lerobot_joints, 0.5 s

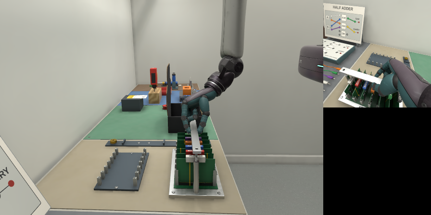R joints 31 59 6 123 -62 -44 39, 434 3 135, -1 52 -86, 100 6 2, 7, tips 15 32 124, 15 62 125, 7 45 63, -10 42 56, -22 41 51. Torso joints 906. Base. Camera 410 644 385, 18 -95 -27, -98 -17 -3
{"j1.pos": 31.3, "j2.pos": 58.6, "j3.pos": 6.1, "j4.pos": 122.9, "j5.pos": -61.8, "j6.pos": -43.9, "j7.pos": 39.0, "grip.pos": 7, "thumb_x.pos": 14.5, "thumb_y.pos": 31.9, "thumb_z.pos": 124.1, "index_x.pos": 15.3, "index_y.pos": 61.7, "index_z.pos": 125.4, "middle_x.pos": 6.9, "middle_y.pos": 45.3, "middle_z.pos": 62.9, "ring_x.pos": -10.4, "ring_y.pos": 42.1, "ring_z.pos": 56.1, "little_x.pos": -21.8, "little_y.pos": 41.3, "little_z.pos": 51.1, "t1.pos": 905.8, "forward.pos": 0.0, "left.pos": 0.0, "turn_left.pos": 0.0}

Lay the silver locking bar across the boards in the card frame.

{"j1.pos": 31.4, "j2.pos": 59.4, "j3.pos": 6.1, "j4.pos": 122.5, "j5.pos": -61.8, "j6.pos": -44.4, "j7.pos": 38.6, "grip.pos": 0, "thumb_x.pos": 16.0, "thumb_y.pos": 44.9, "thumb_z.pos": 120.6, "index_x.pos": 17.4, "index_y.pos": 48.6, "index_z.pos": 121.3, "middle_x.pos": 6.9, "middle_y.pos": 45.4, "middle_z.pos": 62.8, "ring_x.pos": -10.6, "ring_y.pos": 42.4, "ring_z.pos": 55.7, "little_x.pos": -21.1, "little_y.pos": 40.5, "little_z.pos": 51.3, "t1.pos": 905.8, "forward.pos": -0.1, "left.pos": 0.1, "turn_left.pos": 0.0}
